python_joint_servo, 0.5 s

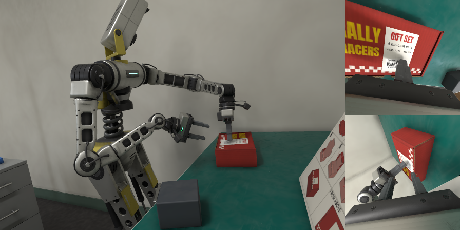R joints -5 17 -40 127 -7 -45 119, 395 4 144, 78 51 -37, -42 -2 -91, 44. L joints 70 27 -85 81 82 -72 55, 492 66 95, 1 -24 -97, 3 -97 24, 0. Torso joints 450. Base. Camera 565 -888 379, -31 94 -16, 95 29 -13
right.servo_j([-0.096, 0.292, -0.696, 2.212, -0.117, -0.780, 2.075])
right.gripper.move(0.044)
left.servo_j([1.230, 0.465, -1.479, 1.416, 1.424, -1.260, 0.953])
left.gripper.move(0.000)
torso.move(0.450)
base.move(0.000, 0.000, 0.000)

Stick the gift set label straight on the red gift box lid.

right.servo_j([-0.098, 0.292, -0.697, 2.214, -0.119, -0.781, 2.074])
left.servo_j([1.222, 0.480, -1.477, 1.453, 1.415, -1.262, 0.974])
